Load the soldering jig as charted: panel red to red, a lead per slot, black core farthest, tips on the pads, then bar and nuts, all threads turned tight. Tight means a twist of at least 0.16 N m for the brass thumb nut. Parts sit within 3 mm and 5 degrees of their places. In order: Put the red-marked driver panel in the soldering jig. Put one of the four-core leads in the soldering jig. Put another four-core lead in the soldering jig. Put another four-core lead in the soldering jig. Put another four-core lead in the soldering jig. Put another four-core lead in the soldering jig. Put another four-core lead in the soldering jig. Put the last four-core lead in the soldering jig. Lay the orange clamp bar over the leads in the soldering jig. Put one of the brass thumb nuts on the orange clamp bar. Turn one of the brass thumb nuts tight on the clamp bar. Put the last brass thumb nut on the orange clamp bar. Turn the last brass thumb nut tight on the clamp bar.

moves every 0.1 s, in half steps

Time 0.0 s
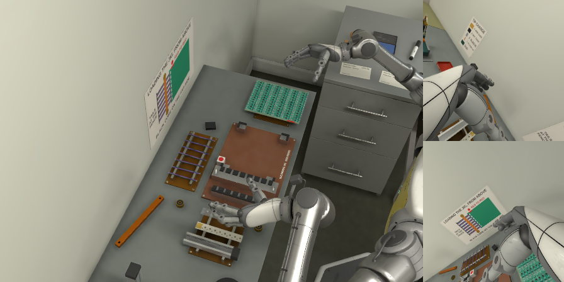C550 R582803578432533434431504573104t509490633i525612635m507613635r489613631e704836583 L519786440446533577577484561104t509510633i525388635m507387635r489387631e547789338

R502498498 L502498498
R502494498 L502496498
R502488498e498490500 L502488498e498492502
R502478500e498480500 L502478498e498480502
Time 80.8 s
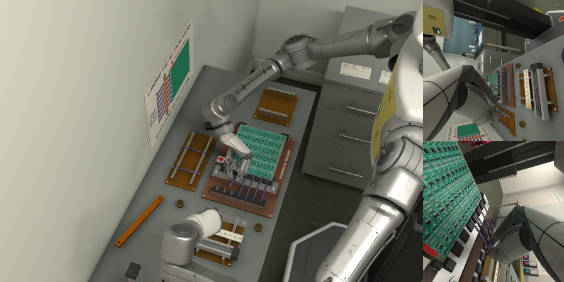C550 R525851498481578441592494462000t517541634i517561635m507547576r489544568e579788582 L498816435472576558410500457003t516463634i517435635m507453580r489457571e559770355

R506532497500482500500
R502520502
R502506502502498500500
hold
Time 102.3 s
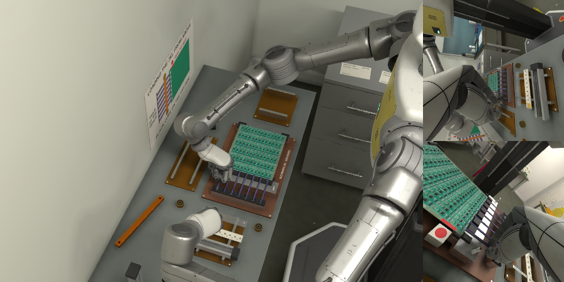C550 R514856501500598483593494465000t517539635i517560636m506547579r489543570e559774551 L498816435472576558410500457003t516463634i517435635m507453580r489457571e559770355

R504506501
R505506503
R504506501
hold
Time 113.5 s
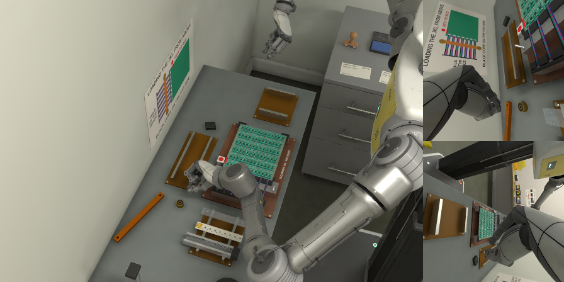C550 R558816615442577472543500410003t516537635i517565636m507547580r489543571e650739636 L489843483437576486527505404000t518455634i520443636m507453576r489457567e543783382

L474500491500490500500t499508500i498494500m500500502r500500501
L448502486500480500500t497517500i498483500m500500504r500500504
L424502478500472500500t497518500i498481500r500500504
L411502474502466500500i498487500
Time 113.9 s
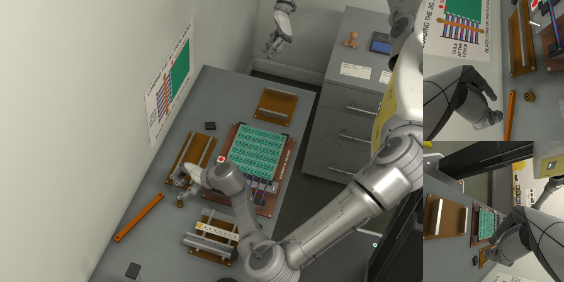C550 R558816615442577472543500410003t516537635i517565636m507547580r489543571e650739636 L477844479440577477541505409015t515471634i517427635m507453580r489457571e542784385

L403502472500464502500t499505500e480504545
L405510474500464502500e480508553
L410520475500462502500e482514563
L422534478500464502500
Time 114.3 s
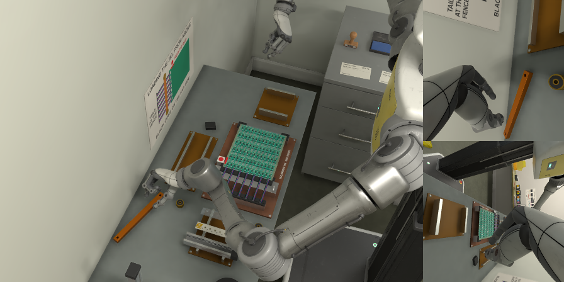C550 R558816615442577473543500410003t516537635i517565636m507547580r489543571e650739636 L457847473448577462564505423019t515474634i517424635m507453580r489457571e538786395

L435548482500466502500
L455550488500472502500
L474540493500480502500
L489522496500488502500t500499500
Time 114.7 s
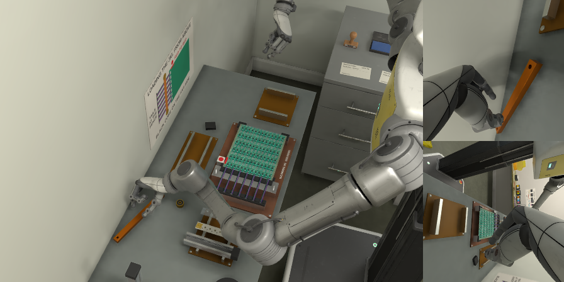C550 R558816615442577472543500410003t516537635i517565636m507547580r489543571e650739636 L449857471456577453577505436019t515474634i517424635m507453580r489457571e538791408

L497508496
hold
hold
L502510500
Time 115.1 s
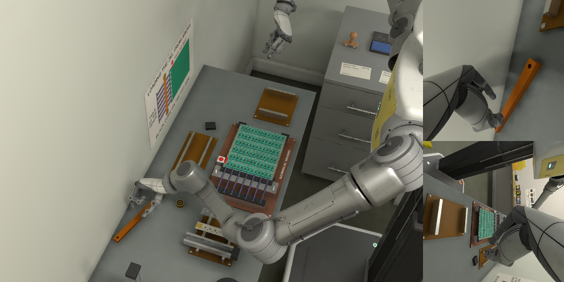C550 R558816615442577472543500410003t516537635i517565636m507547580r489543571e650739636 L449857471456577453577506437018t515473634i517424635m507453580r489457571e538792409

L502520502
L504526501
L504526499
L504524497
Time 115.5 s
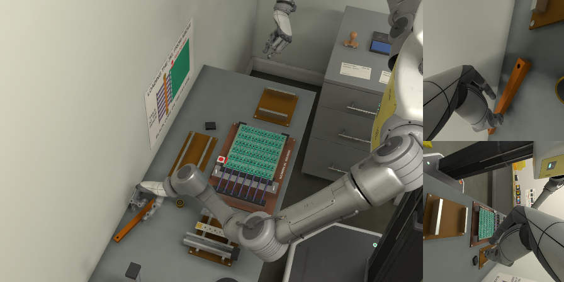C550 R558816615442577472543500410003t516537635i517565636m507547580r489543571e650739636 L449863472456577453577506437018t515473634i517424635m507453580r489457571e540795412

L502520498
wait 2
L502498498
hold
Lt500499500
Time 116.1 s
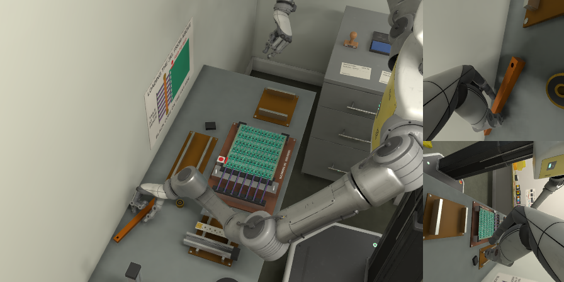C550 R558816615442577472543500410003t516537635i517565636m507547580r489543571e650739636 L449865471456576453577506437018t515473634i517424635m507453580r489457571e540796413

Lt501496500i500504500
L504500497
Lt501496500i500504500
Lt501497500i500504500
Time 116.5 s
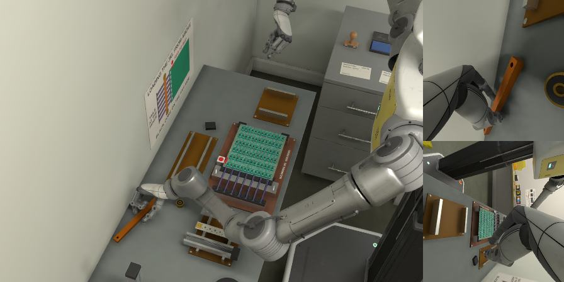C550 R558816615442576472543500410003t516537635i517565636m507547580r489543571e650739636 L449865471456576453577506437013t515470634i517428635m507453580r489457571e540796413

Lt501497500i500504500
Lt501497500i500504500
Lt501496500i500504500
L502496498t501495500i500504500
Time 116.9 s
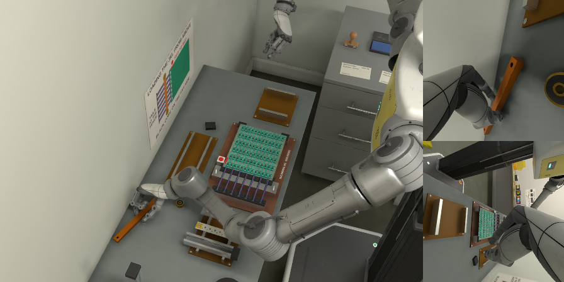C550 R558816615442576472543500410003t516537635i517565636m507547580r489543571e650739636 L449865471456576453577505437009t515468634i517433636m507453580r489457571e540796413

L502482498i500505500
L499466496t501495500i500499500e488482488
L500448498t501493498i501507497r500500499
L506436499t503485495i503516494m500500497r500500497
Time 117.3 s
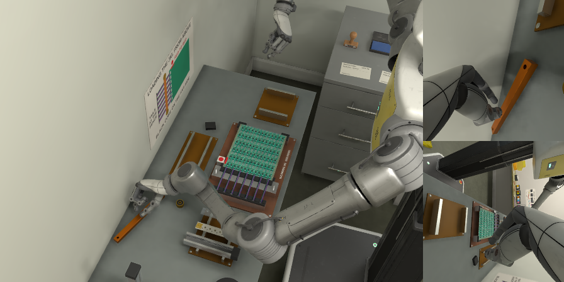C550 R558816615442576472543500410003t516537635i517565636m507547580r489543571e650739636 L449858471456576453577506437000t517460633i517439634m507453580r489457571e539793410

L517422503t502481493i504522492r500500497
L533416510t499503502i499495503m499500501r500500501
L563438520500502500500t499503502i498496503e496486478
L589468527500506500500t499501502i498498502e507502482
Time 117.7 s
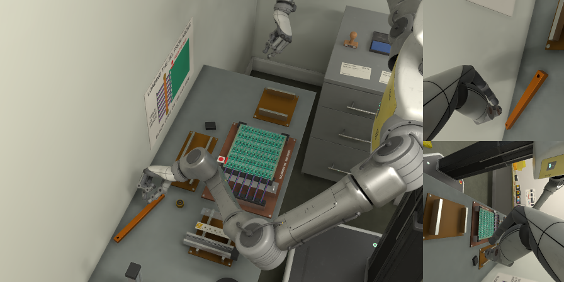C550 R558816615442576472543500410003t516537635i517565636m507547580r489543571e650739636 L456844474455577454577506436000t517459634i518440635m506453579r489457571e537789403

L600490531500516500500t500498501i500504501e516512479
L599498530498526498500t501496501i501505500e517510472
L590502525498532498500t500497499e516504466
L582502523500536500500t501488496i502512496m501500498r500500498e514500465
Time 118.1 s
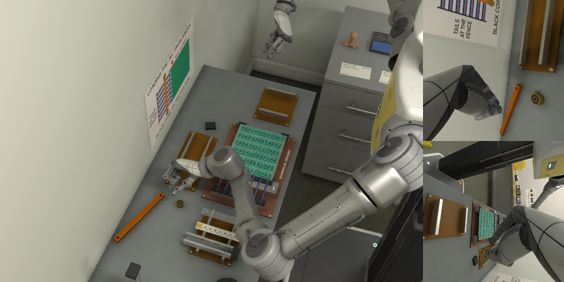C550 R558816615442576472543500410003t516537635i517565636m507547580r489543571e650739636 L477843481447576463563506422000t517457635i518443636m506453580r489457571e541790397

L578502522500538498500t502481492i503520492m501500496r500500497
L577502520500538498500t501488496i502512495r500500497
L575500520502538500500t501496499i500504499m500500497r500500497
L575502520502538500500m500500497r500500497
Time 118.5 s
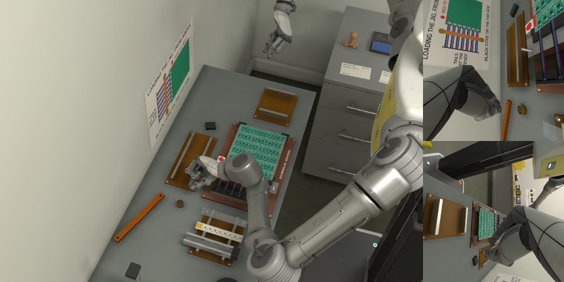C550 R558816615442576472543500410003t516537635i517565636m507547580r489543571e650739636 L492843486439576479540506408000t517456634i519444636m507453575r489456567e544790389

L575500520500538498500m500500497r500500497
L575502520500538498500t501496498m500499498r500499498e502484477
L575500520500538500500i501503499e500484480
L573502518502538500500r500499500
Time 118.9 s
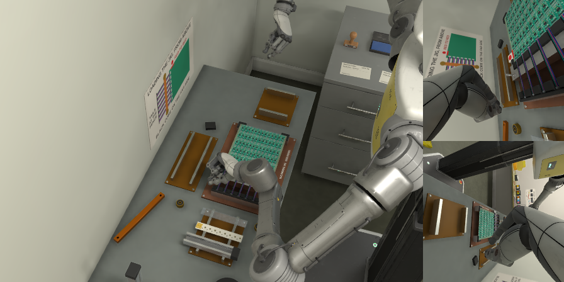C550 R558816615442576472543500410003t516537635i517565636m507547580r489543571e650739636 L508843492435576495514505401000t517457634i519445635m507452573r489456564e545787384

L573502518502538498500i500503499m500500501
L573502518500540498500t501496499i500501500m500500502r500500501
L573500520500540498500r500500502
L573500520500538498500t501495498i500502499
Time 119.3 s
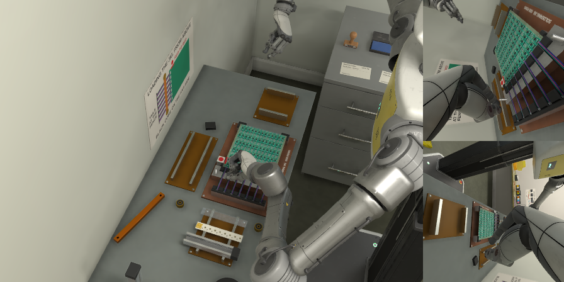C550 R558816615442577472543500410003t516537635i517565636m507547580r489543571e650739636 L523843497437576513486505401000t517457634i519444636m507452574r489455566e545785381

L573500520500538500500
L567504518500536500500m500500499r500500499
L547514511502526498500e491492506
L525524505502514498500
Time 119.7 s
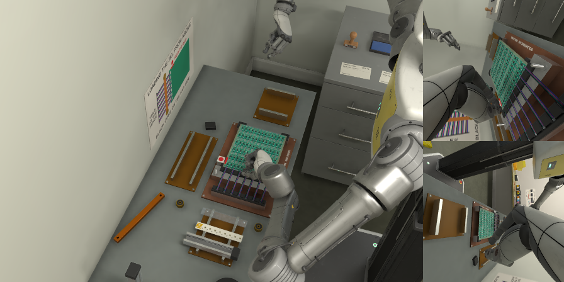C550 R558816615442576472543500410003t516537635i517565636m507547580r489543571e650739636 L534845501441576526466506406000t517456633i518444636m507452574r489455566e544784381

L509520502
L504508499
hold
hold
L486490492500494500500t501497499i501503499
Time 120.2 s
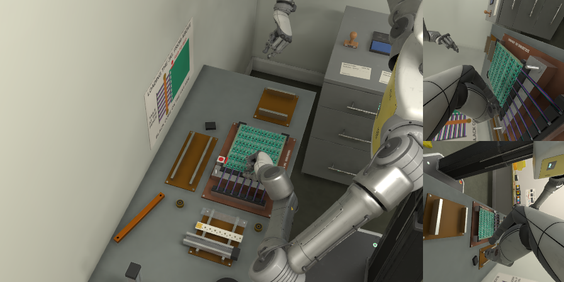C550 R558816615442576472543500410003t516537635i517565636m507547580r489543571e650739636 L535847501442577527465506407000t517456633i518444636m507452574r489455565e544785382

L467484486500486500500t500502500i500497501m500500501r500500501
L441486479500474500500t498512500i499487501m500501504r500501504
L419494471500466500500t497518500i498478501m500500506r500501505
L406498467500462500500i498483499r500501504
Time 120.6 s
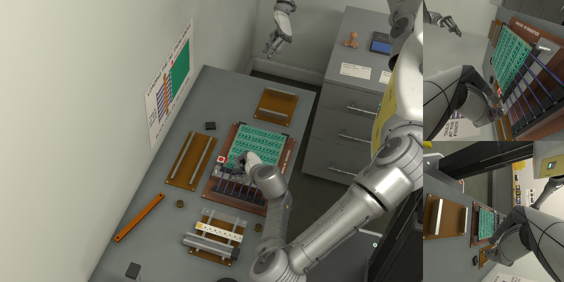C550 R558816615442576472543500410003t516537635i517565636m507547580r489543571e650739636 L523845497438577517481506402008t516467634i518432637m507453578r489456569e544784380

L402498466500462502500
L399498465500460502500r500500501e496500509
L397498465500460502500
L398498467500460502500t500500501
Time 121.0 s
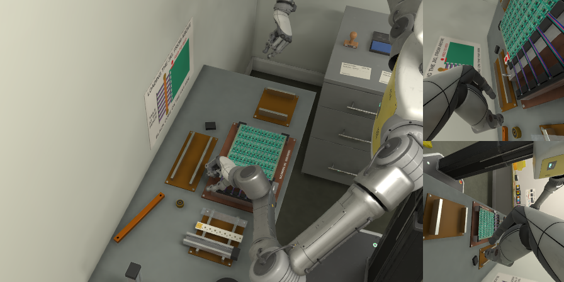C550 R558816615442576472543500410003t516537635i517565636m507547580r489543571e650739636 L502845489436577499508506401021t514475633i516423636m507452580r489457571e544784381

L398498467500460502500
L397498465500460502500t500499500
L397498465498460500500t500499500e480502534
L397498465498460500500e477500539
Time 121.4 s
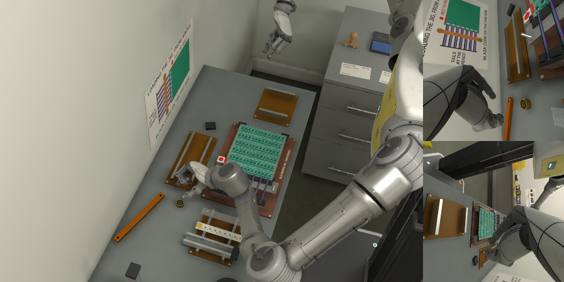C550 R558816615442577472543500410003t516537635i517565636m507547580r489543571e650739636 L483845483438577483533506406021t514474634i516423636m507452580r489457571e542785386

L398496467500460502500e478502545
L402504468500460502500e481508551
L408514469500460502500e483514560
L421534473500462502500
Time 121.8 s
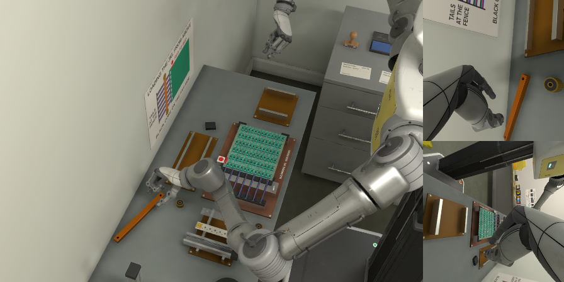C550 R558816615442577472543500410003t516537635i517565636m507547580r489543571e650739636 L460846474447577464561505421020t515474634i516423636m507452580r489457571e538786395

L435548478500464502500
L457548486498472502500
L474536493498480502500
L489520496
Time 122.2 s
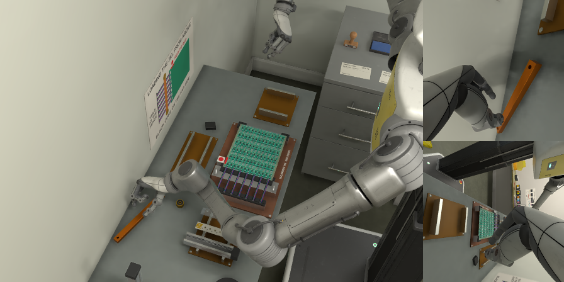C550 R558816615442577472543500410003t516537635i517565636m507547580r489543571e650739636 L450856471456577454576505435020t515474634i516423636m507452580r489457571e538792407

hold
hold
hold
L502510500
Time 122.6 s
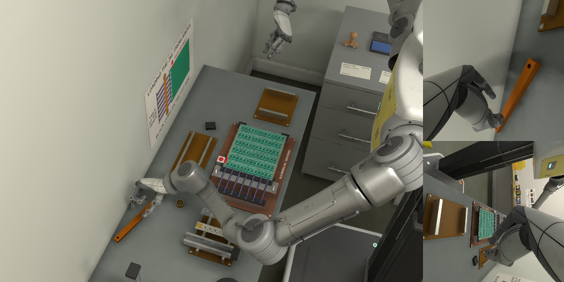C550 R558816615442577472543500410003t516537635i517565636m507547580r489543571e650739636 L449857471456576453577505436020t515474634i516423636m507452580r489457571e538792408

L502522502502498500500
L502528502
L502526500
L502524498
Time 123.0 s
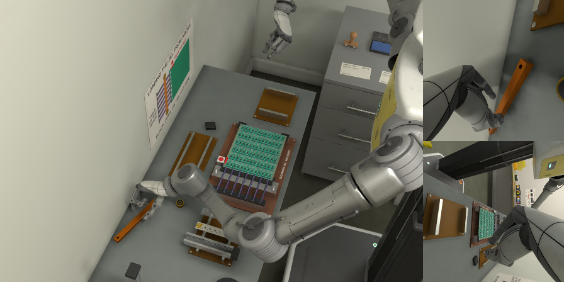C550 R558816615442577472543500410003t516537635i517565636m507547580r489543571e650739636 L449862471456577453577506437020t515474634i516423636m507452580r489457571e540795411

L502520498
L502510498
L502502498
hold
hold
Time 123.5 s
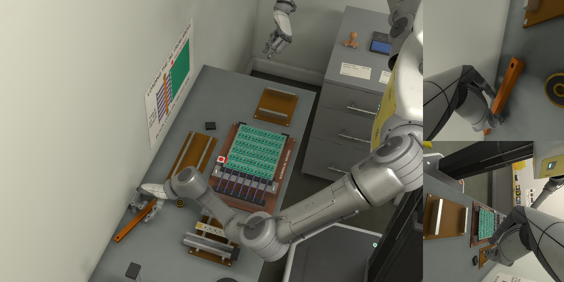C550 R558816615442577472543500410003t516537635i517565636m507547580r489543571e650739636 L449865471456577453577506437020t515474634i516423636m507452580r489457571e540796413

Lt500499500
Lt501495500i500503500
hold
Lt501496500i500503500
Lt501496500i500503500
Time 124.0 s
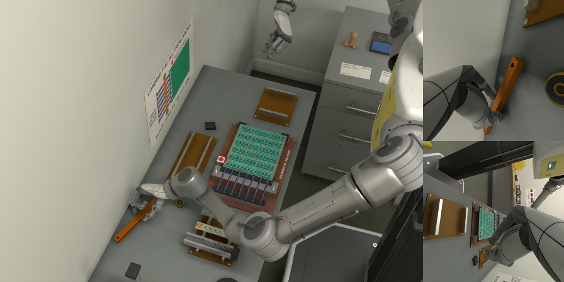C550 R558816615442577472543500410003t516537635i517565636m507547580r489543571e650739636 L449865471456577453577506437014t515469634i517425636m507452580r489457571e540796413

Li500503500
Lt501497500i500503500
Lt501496500i500503500
Li500503500
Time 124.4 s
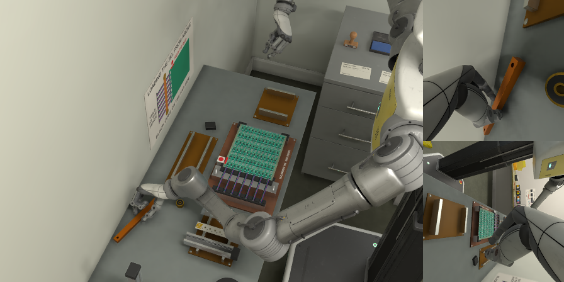C550 R558816615442576472543500410003t516537635i517565636m507547580r489543571e650739636 L449865471456577453577506437009t516466634i517429636m507452580r489457571e540796413

Lt500501500i500504500
hold
Li500504500
Li500504500
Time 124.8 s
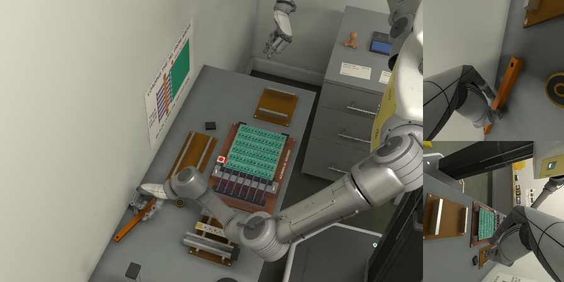C550 R558816615442577472543500410003t516537635i517565636m507547580r489543571e650739636 L449865471456577453577506437008t516467634i517433636m507452580r489457571e540796413

Lt500499500i500501500
Lt501492498i501506498m500501499r500500499
Lt503484496i502513495m500500497r500500497
Lt504479493i503520492m500500496
Lr500500497
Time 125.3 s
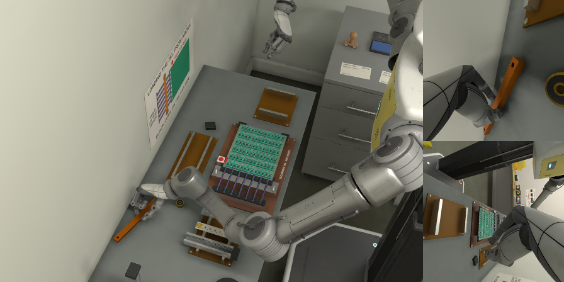C550 R558816615442577472543500410003t516537635i517565636m507547580r489543571e650739636 L449865471456577453577506437004t516465634i517436635m507453578r489456569e540796413

Lt504480493i504520492m500500497r500500497
Lm500500497r500500497
Lt502480493m500500497r500500497
L502496498t501480493m500500497r500499497
